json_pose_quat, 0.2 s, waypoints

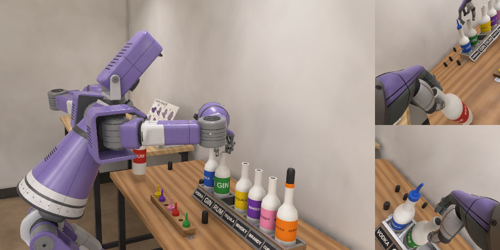R 582 -41 255, 0 0 -100, 96 26 0, 53, tips 15 13 125, 23 80 126, 6 82 125, -10 41 63. L 340 393 271, 0 0 -100, -97 25 0, 20, tips 15 -29 124, 24 -64 125, 6 -63 126, -10 -43 56. Base. Camera -205 -1298 703, 43 88 -22, 90 -43 2
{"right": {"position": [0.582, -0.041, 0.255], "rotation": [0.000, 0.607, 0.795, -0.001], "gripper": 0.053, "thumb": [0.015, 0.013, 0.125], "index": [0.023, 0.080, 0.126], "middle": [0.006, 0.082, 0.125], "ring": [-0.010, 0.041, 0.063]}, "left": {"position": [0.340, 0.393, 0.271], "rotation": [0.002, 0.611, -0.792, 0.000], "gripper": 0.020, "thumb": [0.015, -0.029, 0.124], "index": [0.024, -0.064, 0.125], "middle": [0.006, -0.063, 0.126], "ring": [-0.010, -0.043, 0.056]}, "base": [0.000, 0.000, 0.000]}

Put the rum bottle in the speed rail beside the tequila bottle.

{"right": {"position": [0.580, -0.051, 0.273], "middle": [0.006, 0.080, 0.125], "ring": [-0.010, 0.041, 0.065]}, "left": {"position": [0.372, 0.349, 0.281], "rotation": [0.000, 0.611, -0.792, 0.002], "gripper": 0.005, "thumb": [0.017, -0.048, 0.118], "index": [0.022, -0.054, 0.122], "middle": [0.006, -0.053, 0.122]}}
